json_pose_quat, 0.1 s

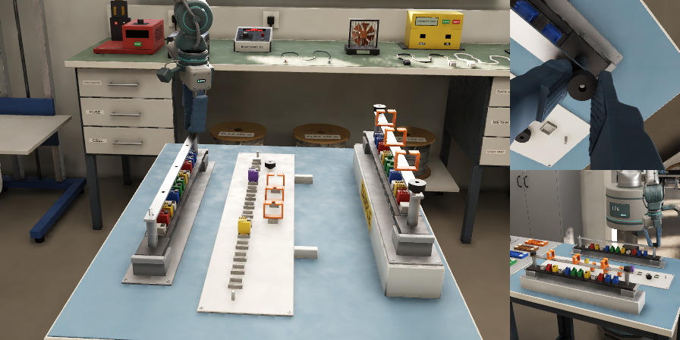R 440 384 106, -7 9 -99, -60 79 12, 22. Base. Camera 875 -800 504, -22 90 -38, 97 24 1
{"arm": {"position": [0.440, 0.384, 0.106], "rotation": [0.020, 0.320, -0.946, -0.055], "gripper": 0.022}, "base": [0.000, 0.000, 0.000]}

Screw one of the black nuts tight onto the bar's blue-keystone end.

{"arm": {"position": [0.444, 0.387, 0.106], "rotation": [0.002, 0.064, -0.996, -0.059], "gripper": 0.015}}
